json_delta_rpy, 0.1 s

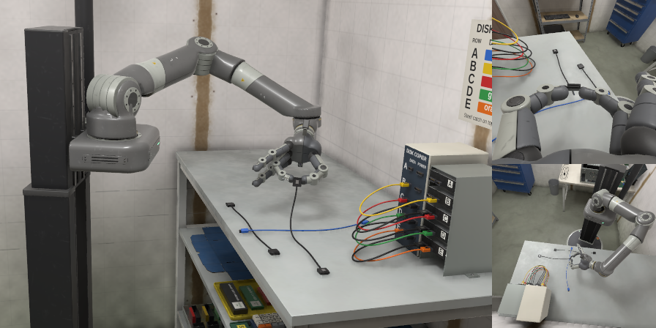R 569 -39 139, -13 -86 -50, -99 13 4, 16, tips 0 -21 158, 30 112 166, 0 18 160, -30 112 167. Base. Camera 432 -1663 613, 0 97 -26, 100 1 5

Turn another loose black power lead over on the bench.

{"arm": {"position": {"x": 2.5, "y": 12.5, "z": -17.1}, "rotation": {"roll": -1.8, "pitch": 0.5, "yaw": -1.2}, "grip": 0.01}}
